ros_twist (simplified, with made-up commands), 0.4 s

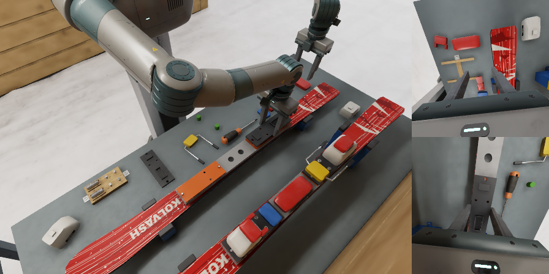R 547 131 113, 0 0 -100, -100 0 0, 57. L 448 434 146, 0 0 -100, 100 0 0, 68. Base. Camera 833 -361 801, -48 33 -81, 62 78 -4

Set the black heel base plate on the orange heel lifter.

right_twist: {linear: {x: 0.000, y: 0.001, z: -0.005}, angular: {x: 0.00, y: 0.00, z: 0.00}}
right_gripper: {position: 0.047}
left_twist: {linear: {x: 0.000, y: 0.000, z: 0.000}, angular: {x: 0.00, y: 0.00, z: 0.00}}
left_gripper: {position: 0.068}
cmd_vel: {linear: {x: 0.000, y: 0.000}, angular: {z: 0.000}}
